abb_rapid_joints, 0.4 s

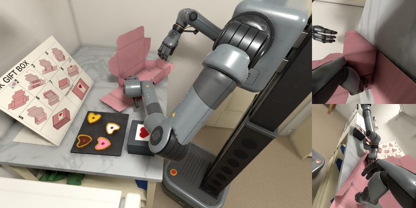R joints 3 33 -14 130 59 -87 -50, 439 -146 137, 19 -3 -98, 5 100 -2, 51, tips 17 13 124, 27 81 125, 6 81 125, -16 81 121. L joints 7 46 -45 108 37 -19 -64, 540 113 26, 78 -5 -62, 5 100 -1, 0, tips 14 -37 122, 24 -51 123, 6 -51 123, -13 -51 120. Torso joints 735. Base. Camera 33 660 646, 35 -61 -71, -84 -55 6
T_ROB_R: MoveAbsJ [2.7,33.1,-14.5,130.0,58.8,-87.0,-50.0], vmax, fine, tool0;
T_ROB_R: g_MoveTo 51.5;
T_ROB_R: Set_thumb [17.1,12.9,123.9];
T_ROB_R: Set_index [26.6,80.9,124.8];
T_ROB_R: Set_middle [5.6,80.9,124.6];
T_ROB_R: Set_ring [-15.6,81.1,121.2];
T_ROB_L: MoveAbsJ [6.8,45.6,-45.1,108.3,36.8,-18.7,-64.3], vmax, fine, tool0;
T_ROB_L: g_MoveTo 0.0;
T_ROB_L: Set_thumb [14.4,-37.3,122.0];
T_ROB_L: Set_index [23.8,-50.8,123.3];
T_ROB_L: Set_middle [5.6,-51.0,123.2];
T_ROB_L: Set_ring [-12.9,-51.0,120.4];
Set_torso [735.0];
Set_base [0.0,0.0,0.0];

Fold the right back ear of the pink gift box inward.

T_ROB_R: MoveAbsJ [11.6,36.1,-15.1,113.8,58.3,-84.5,-59.3], vmax, fine, tool0;
T_ROB_R: g_MoveTo 51.8;
T_ROB_R: Set_thumb [17.2,12.7,123.9];
T_ROB_R: Set_index [26.6,81.0,124.8];
T_ROB_R: Set_middle [5.6,81.0,124.6];
T_ROB_R: Set_ring [-15.7,81.8,121.3];
T_ROB_L: MoveAbsJ [7.3,45.0,-46.2,105.7,37.3,-16.5,-65.8], vmax, fine, tool0;
T_ROB_L: Set_thumb [20.7,-64.0,110.0];
T_ROB_L: Set_index [22.9,-37.2,116.9];
T_ROB_L: Set_middle [5.6,-44.5,120.0];
T_ROB_L: Set_ring [-13.0,-47.7,118.6];
Set_torso [734.1];
